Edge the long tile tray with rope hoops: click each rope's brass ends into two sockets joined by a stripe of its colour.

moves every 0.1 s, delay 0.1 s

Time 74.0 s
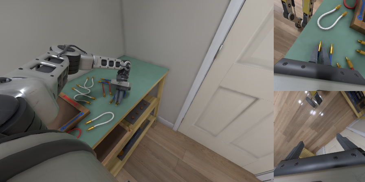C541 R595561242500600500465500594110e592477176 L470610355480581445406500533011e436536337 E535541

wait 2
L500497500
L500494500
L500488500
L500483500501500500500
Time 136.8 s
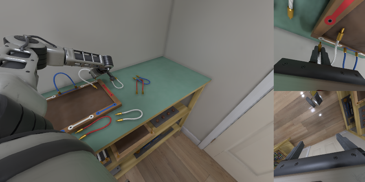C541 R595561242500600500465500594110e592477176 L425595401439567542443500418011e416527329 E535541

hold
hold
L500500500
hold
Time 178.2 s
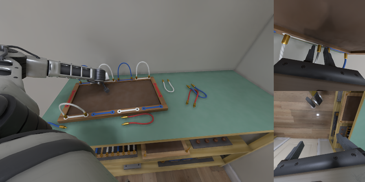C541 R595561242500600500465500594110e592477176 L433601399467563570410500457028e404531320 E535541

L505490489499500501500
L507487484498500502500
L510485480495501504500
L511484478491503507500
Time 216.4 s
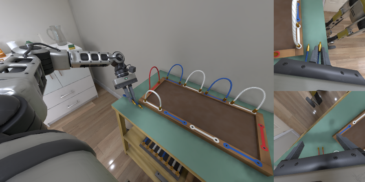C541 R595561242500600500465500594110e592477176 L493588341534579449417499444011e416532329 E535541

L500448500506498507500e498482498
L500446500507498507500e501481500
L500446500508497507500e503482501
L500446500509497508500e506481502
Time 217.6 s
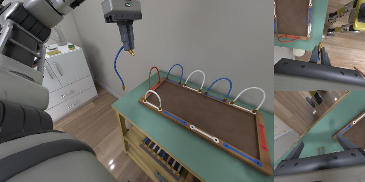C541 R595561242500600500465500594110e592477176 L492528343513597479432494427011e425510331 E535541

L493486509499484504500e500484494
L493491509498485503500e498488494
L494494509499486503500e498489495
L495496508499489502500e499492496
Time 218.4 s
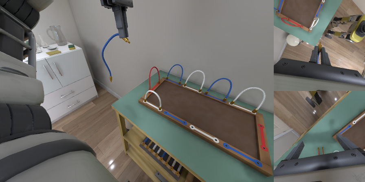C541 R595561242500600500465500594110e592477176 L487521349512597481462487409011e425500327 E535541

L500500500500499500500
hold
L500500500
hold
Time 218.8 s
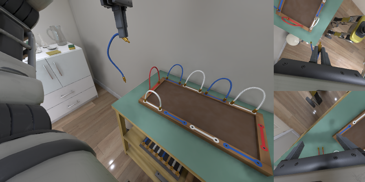C541 R595561242500600500465500594110e592477176 L487521349512597481463487408011e425500327 E535541

B500500498
B500500493
B500500485
B500500475
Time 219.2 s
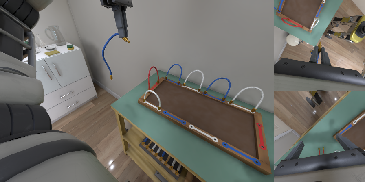C541 R595561242500600500465500594110e592477176 L487521349512597481462487408011e425500327 E535541

L501500500 B500500466
R500500499 B500500458
L501500500500501500500 B500500451
B500500445
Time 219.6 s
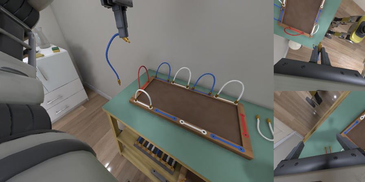C541 R595561242500600500465500594110e592477176 L487521350512597481462487408011e425500327 E535541

B500500438
B500500432
R501500499 L501499500 B500500428
B500500424
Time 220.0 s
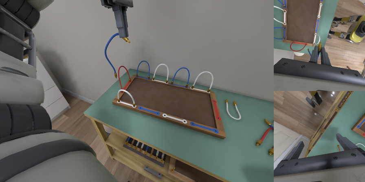C541 R595561241500600500465500594110e592477175 L487521350512597481462487409011e425500327 E535541

B500500421
B500500419
B500500418
B500500417
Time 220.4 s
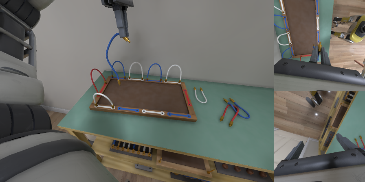C541 R595561241500600500465500594110e592477175 L488520350512597481462487409011e426499327 E535541

B500500418
B500500420
B500500423
B500500427
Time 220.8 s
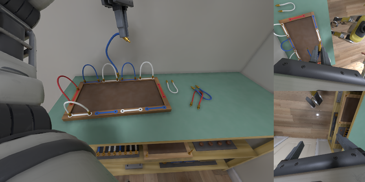C541 R595561241500600500465500594110e592477175 L488520350512597481462487409011e426499327 E535541

B500500432
B500500437
B500500443
B500500450
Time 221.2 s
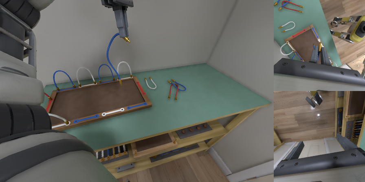C541 R595561241500600500465500594110e592477175 L488520350512597481462487409011e426499327 E535541

L499500500 B500500457
R499500501 B500500465
B500500473
L499500500 B500500482
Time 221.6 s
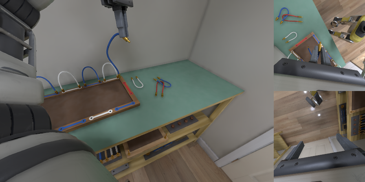C541 R595561242500600500465500594110e592477176 L487521350512597481462487409011e425500327 E535541

R500500501 L499500500500499500500 B500500491
L499500500
hold
hold
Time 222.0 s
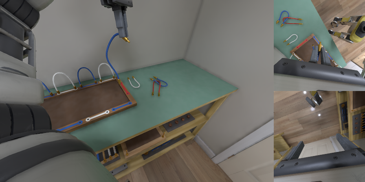C541 R595561242500600500465500594110e592477176 L487521350512597481462487408011e425500327 E535541

hold
hold
L499501501500499500500
L499501502500497501500
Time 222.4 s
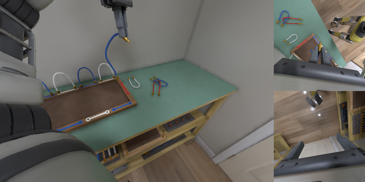C541 R595561242500600500465500594110e592477176 L487521350512597481463487408011e425500327 E535541

L498503503499493501500
L497504504498490502500
L495506506498488503500
L495507507498485503500
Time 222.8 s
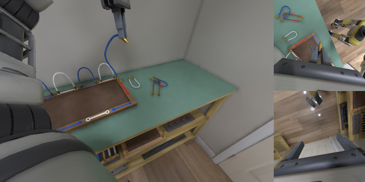C541 R595561242500600500465500594110e592477176 L486522351512597481476484404011e424500327 E535541

L494508508498482503500
L493508509498481504500
L493508510498481504500
L494508509497481504500
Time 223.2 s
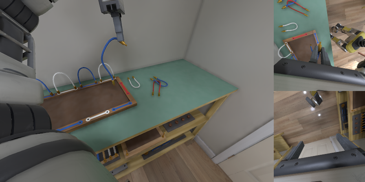C541 R595561242500600500465500594110e592477176 L483526355512597481504480402011e423502327 E535541

L493509509497481504500
L493509509498481504500
L493508509498481504500e497500498
L493508509497481504500e499498499
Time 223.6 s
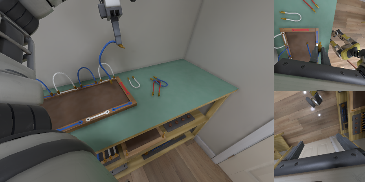C541 R595561242500600500465500594110e592477176 L480530359512597480533477408011e422503327 E535541

L494508509497482504500
L494508509498482504500
L493509509498481504500
L493509509498481504500
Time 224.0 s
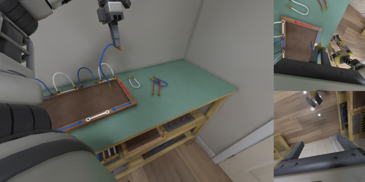C541 R595561242500600500465500594110e592477176 L477533363512597480558477422011e421504327 E535541

L493509509498481504500
L493508509497481504500
L493508509497481504500
L494508509498481504500
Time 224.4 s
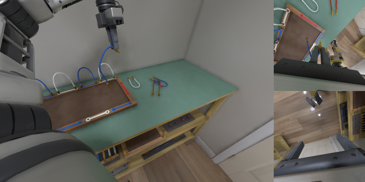C541 R595561242500600500465500594110e592477176 L474537367512597479579478443010e421505327 E535541

L494508509498481504500
L493509509497481504500
L493509509497481504500
L493508509498481505500
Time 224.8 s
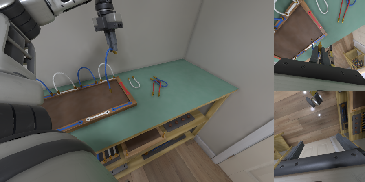C541 R595561242500600500465500594110e592477176 L471541371512597479593481469010e421506328 E535541

L493508509498481505500
L494508509497482504500e502498500
L493509509497482504500
L493508509498481504500
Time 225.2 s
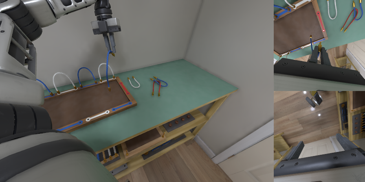C541 R595561242500600500465500594110e592477176 L468545375512597478599487497011e422506328 E535541

L493509509498481504500
L493509509498481504500
L494509509497482505500
L494510508497483504500
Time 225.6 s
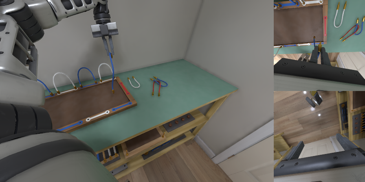C541 R595561242500600500465500594110e592477176 L465549379512597478597494525011e423507329 E535541

L495515506496485503500
L496519504494487501500
L498525502492490499500
L500530500491494498500
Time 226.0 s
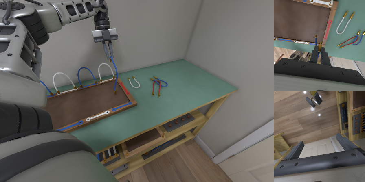C541 R595561242500600500465500594110e592477176 L464557381515595472590499544011e425510331 E535541

L502534496490497496500
L505536493489499494500
L509536489489499494500
L513533484489500494500
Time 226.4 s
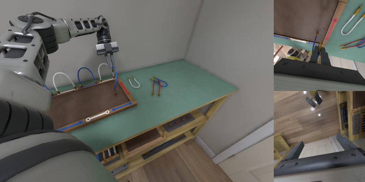C541 R595561242500600500465500594110e592477176 L466572378522588458588500547011e428518334 E535541

L518529478489500494500
L522525473489500494500e500511501
L525521469490500494500e497509500
L527519466490500494500e498508501
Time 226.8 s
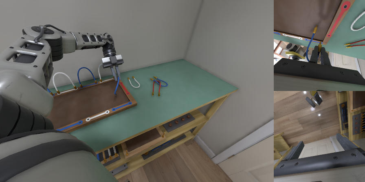C541 R595561242500600500465500594110e592477176 L475583367529578445588500547011e428523334 E535541

L526518467491500495500
L524517470492500496500
L520516475494500497500
L515514480496500498500
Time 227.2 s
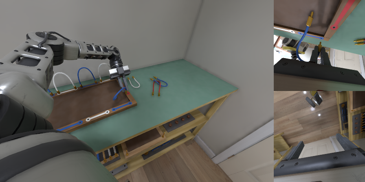C541 R595561242500600500465500594110e592477176 L484590355533569436589500547011e427526334 E535541

L510512486498500498500
L506509491499499499500
L503506495
L501503497
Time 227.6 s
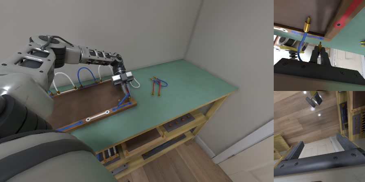C541 R595561242500600500465500594110e592477176 L488595349535567434588500547011e427528335 E535541

L500502499
hold
L500500500
hold
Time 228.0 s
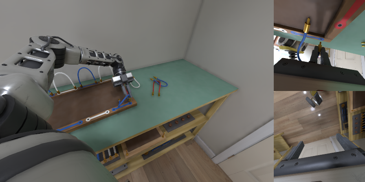C541 R595561242500600500465500594110e592477176 L488596349535567435588500547011e427528334 E535541

L500500500
L500504500
L500508500
L500510500
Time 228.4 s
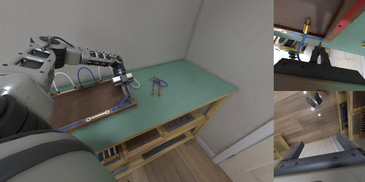C541 R595561242500600500465500594110e592477176 L488597349535567435588500547011e428529335 E535541

L500509500
L500508499
L499508499
L499507500
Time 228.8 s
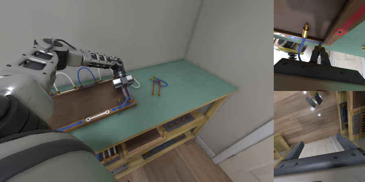C541 R595561242500600500465500594110e592477176 L488600349535567435588499547010e428530335 E535541

hold
hold
L498510498502500503500
L497515498503500504500
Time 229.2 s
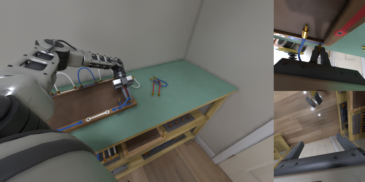C541 R595561242500600500465500594110e592477176 L489601349535567435588500547010e429531335 E535541

L497513498
hold
L497511498
hold
hold
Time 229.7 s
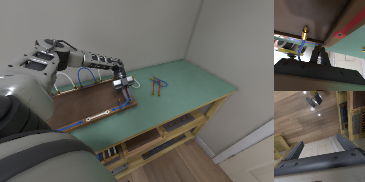C541 R595561242500600500465500594110e592477176 L489601349535568435588500547010e429531335 E535541

L498505499500501501500
L500499500498501499500
L500498500
hold
hold
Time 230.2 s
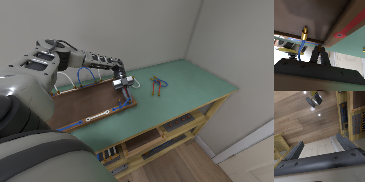C541 R595561242500600500465500594110e592477176 L489601348535567434589500547010e429531335 E535541

hold
L500499500500500500518
L500500500
hold
hold
